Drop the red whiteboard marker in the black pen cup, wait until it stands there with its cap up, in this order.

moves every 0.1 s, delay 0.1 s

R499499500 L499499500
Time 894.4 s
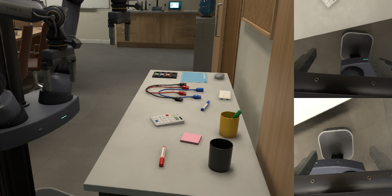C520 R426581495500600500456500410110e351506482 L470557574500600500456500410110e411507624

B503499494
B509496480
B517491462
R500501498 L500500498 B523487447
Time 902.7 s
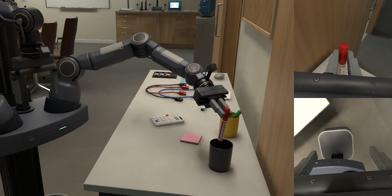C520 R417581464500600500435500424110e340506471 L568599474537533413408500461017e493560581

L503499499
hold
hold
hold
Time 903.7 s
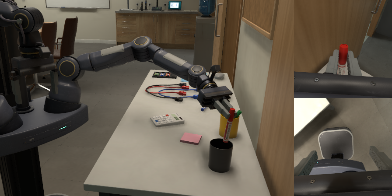C520 R417581464500600500435500424110e340506471 L571599473538532413408500460017e495564580

L498505501
L498513502501500501500
L498521503504500502500
L498525503506500502500
L497529503507500503500
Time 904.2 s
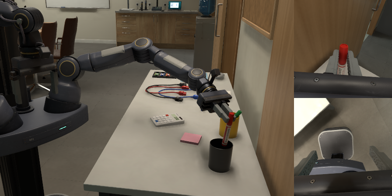C520 R417581464500600500435500424110e340506471 L571604474537534414408500460017e495566579

L498532504507500503500
L498530503506500502500
L498526503505500502500
L498520503
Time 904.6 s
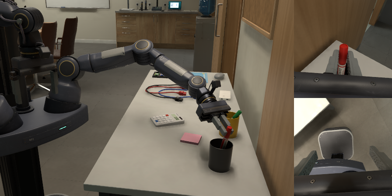C520 R417581464500600500435500424110e340506471 L570618475536544417408500460017e496568577

L498514502502500501500
L498507501
hold
hold
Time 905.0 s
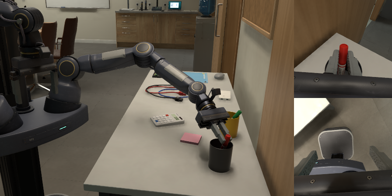C520 R417581464500600500435500424110e340506471 L570624476535547419408500460017e496570575

hold
hold
L499499500500500499525
hold
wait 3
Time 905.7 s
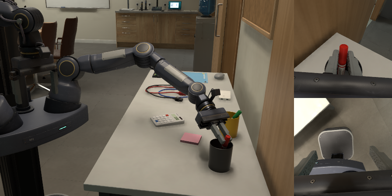C520 R417581464500600500435500424110e340506471 L570625476535547419408500460025e496570576

hold
L498498502
L496494508
L493489515
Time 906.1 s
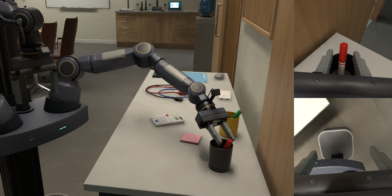C520 R417581464500600500435500424110e340506471 L570624476535547419408500460042e496570576

L490484522504500502500
L488480526509500504500
L487477527513500505500
L487476528515500506500
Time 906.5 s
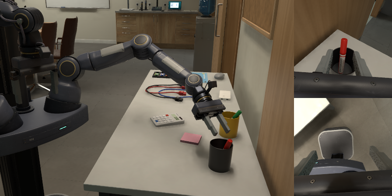C520 R417581464500600500435500424110e340506471 L566619485534552422408500460042e493560581

L488477525514500506500
L490477522513500506500
L492480518510500504500
L494483514507500503500
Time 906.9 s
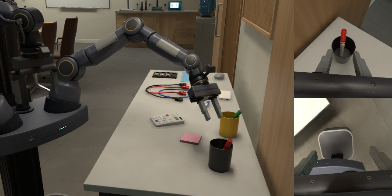C520 R417581464500600500435500424110e340506471 L561610495529569434408500460042e485542579

L495491508
hold
hold
hold
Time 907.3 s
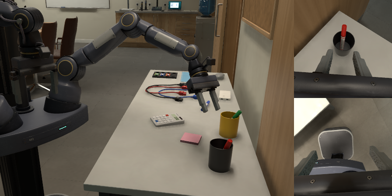C520 R417581464500600500435500424110e340506471 L560605499527574438408500460042e483538578

hold
hold
hold
hold
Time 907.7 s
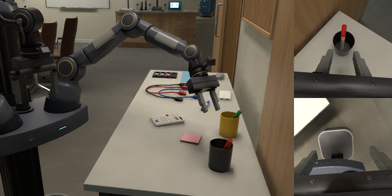C520 R417581464500600500435500424110e340506471 L560605499527574438408500460042e483538578

hold
hold
hold
hold
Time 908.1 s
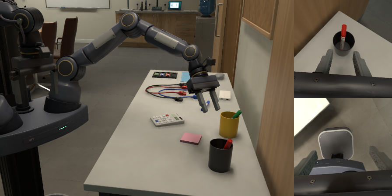C520 R417581464500600500435500424110e340506471 L560605499527574438408500460042e483538578

hold
hold
hold
hold
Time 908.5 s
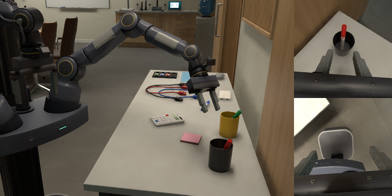C520 R417581464500600500435500424110e340506471 L560605499527574438408500460042e483538578

hold
hold
hold
hold
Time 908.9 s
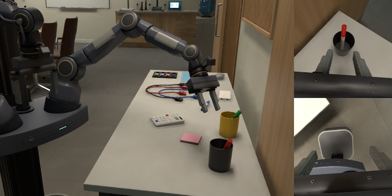C520 R417581464500600500435500424110e340506471 L560605499527574438408500460042e483538578

hold
hold
hold
hold
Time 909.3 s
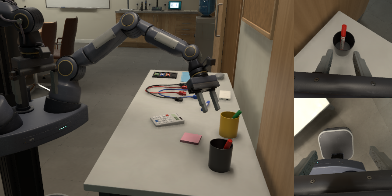C520 R417581464500600500435500424110e340506471 L560605499527574438408500460042e483538578

hold
hold
hold
hold
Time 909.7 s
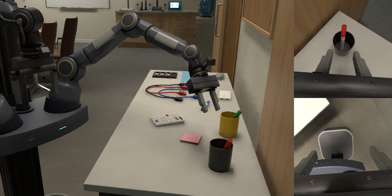C520 R417581464500600500435500424110e340506471 L560605499527574438408500460042e483538578

done
